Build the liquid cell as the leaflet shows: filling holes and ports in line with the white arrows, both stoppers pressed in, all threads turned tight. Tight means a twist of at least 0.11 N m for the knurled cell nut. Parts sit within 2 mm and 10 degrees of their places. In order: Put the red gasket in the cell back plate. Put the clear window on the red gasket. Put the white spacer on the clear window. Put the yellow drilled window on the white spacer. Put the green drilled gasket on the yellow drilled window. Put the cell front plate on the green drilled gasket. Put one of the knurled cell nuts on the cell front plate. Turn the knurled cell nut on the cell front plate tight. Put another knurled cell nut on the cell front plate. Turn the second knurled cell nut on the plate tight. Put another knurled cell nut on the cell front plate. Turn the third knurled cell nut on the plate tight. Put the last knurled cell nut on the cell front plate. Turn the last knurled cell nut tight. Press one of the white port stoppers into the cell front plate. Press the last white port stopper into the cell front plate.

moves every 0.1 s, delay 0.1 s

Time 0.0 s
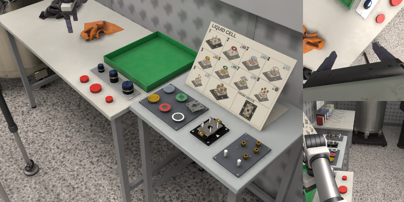C541 R394711638500600499499499400110e311677663

hold
B500499500
B501497501
B503495502
B504492504
B506489505
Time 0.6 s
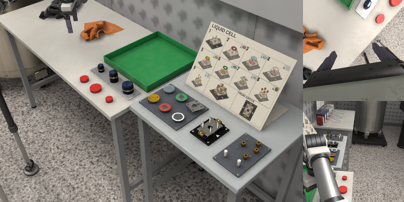C541 R395711637500600499499499400110e311677662

B507485506
B508483506
B509480507
B511478509
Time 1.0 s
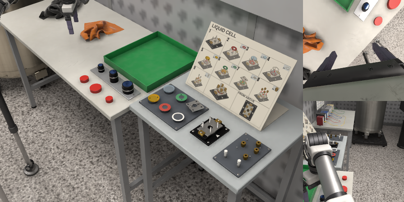C541 R396711633500600499501499400110e312677656

B512475510
B514473511
B515470512
B516468513
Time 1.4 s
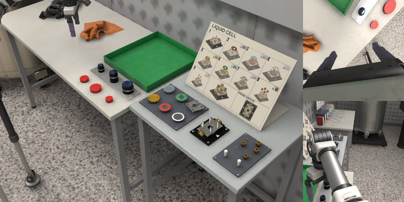C541 R399711627500600499504499400110e315677647

B516466514
B517464514
B519462515
B520460516
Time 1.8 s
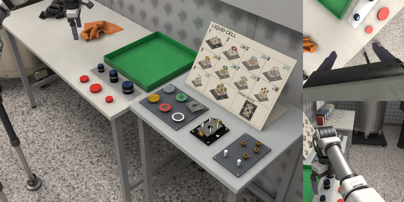C541 R404711619500600499507499400110e319677635

B521459517
B521458517
B522456517
B522455518
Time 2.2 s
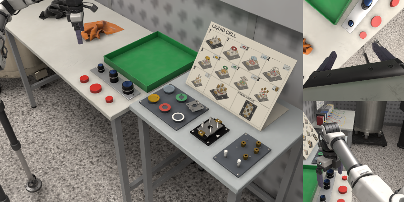C541 R410711609500600499512499401110e325677621

B523453519
B523453519
B524452519
B524452519
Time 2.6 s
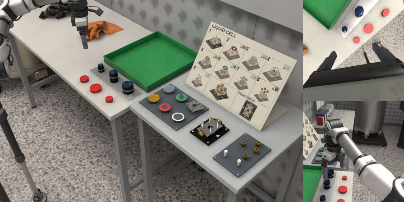C541 R417711598500600499517499402110e331677606

B525451520
B525451520
B524451520
B524451519
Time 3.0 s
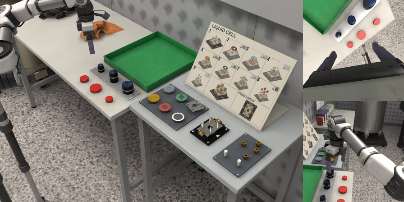C541 R426711588500600499523499403110e339677591

B524451519
B524452519
B524453519
B523454519
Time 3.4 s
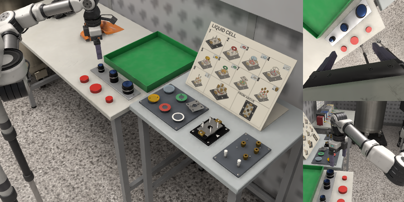C541 R435711576501600499529499404110e348677576

B523454518
B522455518
B521457517
B520459517
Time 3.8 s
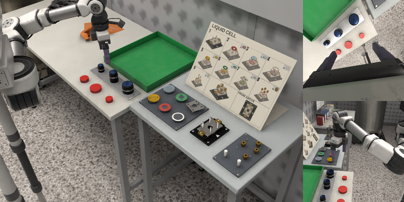C541 R443711568501600499533499406110e356677562

B520460516
B519461515
B518463514
B517466514
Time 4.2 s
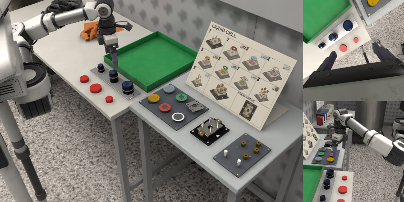C541 R451711561501600499537499407110e365677551

B516468513
B515470512
B514472511
B513474510
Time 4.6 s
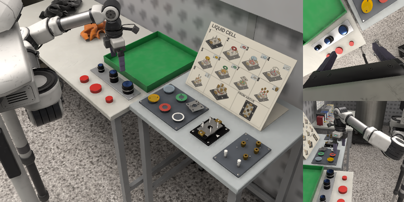C541 R457711555501600499540499409110e371677543

B511477509
B510480508
B508483507
B507485506
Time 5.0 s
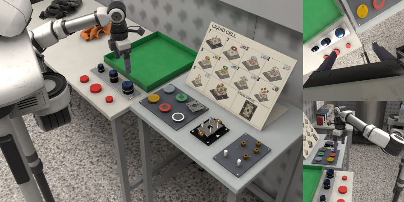C541 R462711551501600499543499410110e376677537

B506488505
B505491504
B503494503
B501496502
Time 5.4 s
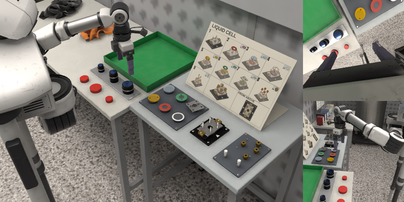C541 R465711549501600499544499410110e378677534

hold
hold
hold
R506500498500499500500e504490500
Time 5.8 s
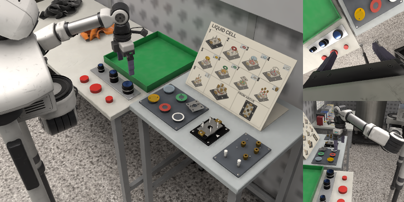C541 R465711549501600499544499410110e378677534

R515499494500497500500e509478500
R528497488500493500500e522475504
R540496483500490501500
R549495480501489501500
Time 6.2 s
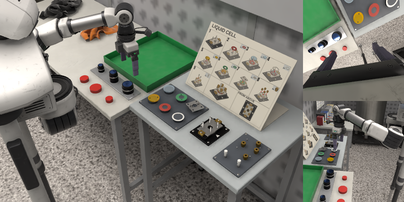C541 R472710546500600500550499413110e386668536

R553497479501488500500
R552504479500489499500
R548511480500491499500
R538519485500494499500
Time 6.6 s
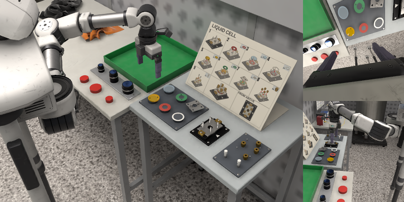C541 R493710538500600500563500422110e406665540

R526521489
R515518494
R508513497500500500500
hold
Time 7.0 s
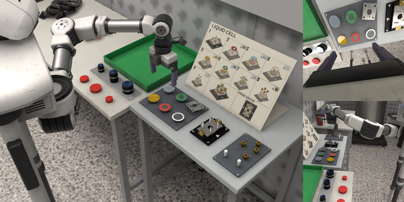C541 R504718535500600500566500425110e414667542

R501502499
R500500500
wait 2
R500505499500500500460
R499512499500500500460
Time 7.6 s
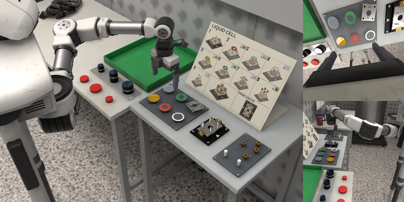C541 R504719534500600500566500425110e414668542

R499524498500500500460
R499534497500499500460
R499541496500499500473
R499542496
